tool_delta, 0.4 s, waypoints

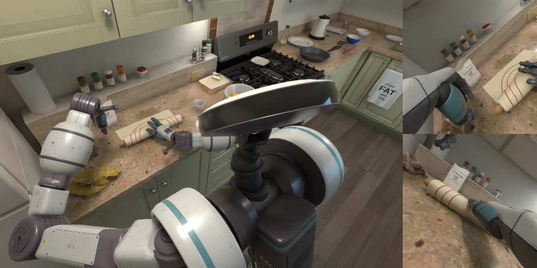R -192 899 843, -26 91 33, -57 -42 71, 34, tips 72 128 92, 37 175 121, 6 190 125. L -437 717 741, 0 100 1, 44 1 -90, 28, tips 21 -34 154, 30 -82 155, 6 -82 154. Base. Camera 1796, 3 71 71, 100 -4 0

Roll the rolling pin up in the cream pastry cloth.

R498514512502500500498t499500500i500500501m500500500 L500500500500500499501t500501500i500500500m500500500 B500500500
